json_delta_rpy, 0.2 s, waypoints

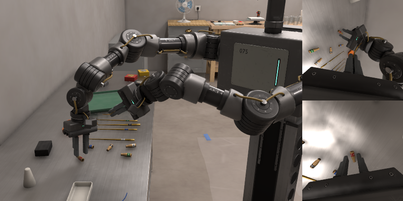R 703 -355 36, 10 4 -99, 100 -1 10, 26. L 617 -263 195, 32 -77 -56, 21 -52 83, 2. Camera 1188 543 606, -64 -69 -35, -73 68 0

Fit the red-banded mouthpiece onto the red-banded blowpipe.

{"right": {"position": {"x": 1.6, "y": 1.5, "z": -16.5}, "rotation": {"roll": -0.1, "pitch": -0.3, "yaw": 0.0}}, "left": {"position": {"x": 0.7, "y": 0.6, "z": 0.4}, "rotation": {"roll": 0.2, "pitch": -0.3, "yaw": 0.2}, "grip": 0.00}}
